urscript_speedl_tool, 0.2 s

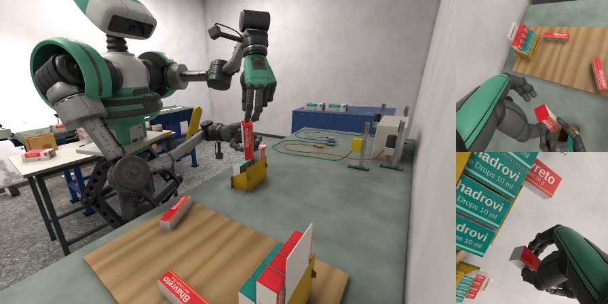R 50 211 629, 14 7 -99, 98 -13 13, 23, tips 15 27 124, 23 65 125, 6 66 125, -10 43 56, -22 42 51. L 48 96 580, -13 95 28, -15 -30 94, 48, tips 15 -16 124, 24 -78 125, 6 -78 125, -10 -40 66, -22 -39 59. Base. Camera 376, -2 33 94, 100 5 0

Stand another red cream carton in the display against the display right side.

speedl(in_tool([0.000, 0.000, 0.000, 0.00, 0.00, 0.00]), a=5) # right
rq_move(232) # right
set_thumb([0.000, 0.000, 0.000]) # right
set_index([0.000, 0.000, 0.000]) # right
set_middle([0.000, 0.000, 0.000]) # right
set_ring([0.000, 0.000, 0.000]) # right
set_little([0.000, 0.000, 0.000]) # right
speedl(in_tool([-0.003, -0.003, 0.018, -0.04, 0.03, -0.01]), a=5) # left
rq_move(127) # left
set_thumb([0.000, 0.000, 0.000]) # left
set_index([0.000, 0.000, 0.000]) # left
set_middle([0.000, 0.000, 0.000]) # left
set_ring([0.000, 0.000, 0.000]) # left
set_little([0.000, 0.000, 0.000]) # left
set_base([0.000, 0.000, 0.00])
